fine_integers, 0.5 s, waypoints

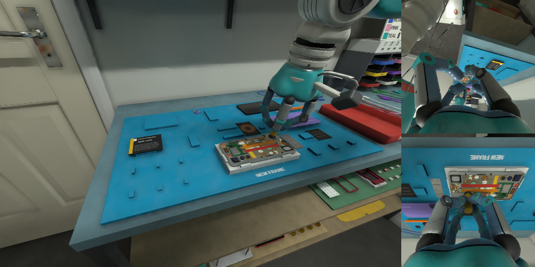R 336 -319 83, 11 -2 -99, 82 56 8, 7, tips 0 -10 122, 10 0 122, 0 11 122, -10 0 123. L 356 123 159, -7 -41 -91, 63 69 -36, 6, tips 0 0 123, 19 0 91, 0 -19 91, -19 0 91. Base. Head -27 35. Camera 155 -40 260, 73 -37 -57, -45 -89 0
33573,-31944,8283,14244,26791,584,715,0,-983,12237,1034,0,12241,0,1072,12238,-1020,0,12252,35647,12287,15855,10324,28172,-6399,578,0,30,12303,1940,0,9116,0,-1889,9123,-1940,0,9115,0,0,0,-4717,6110

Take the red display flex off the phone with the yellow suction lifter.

34334,-24940,7955,14736,27984,-29,0,0,1306,10616,-2079,0,9728,0,-2059,9736,2080,0,9755,35642,12326,15881,10365,28167,-6409,575,0,11,12382,1957,0,9162,0,-1914,9175,-1957,0,9162,-4,-2,-1,-4711,6122
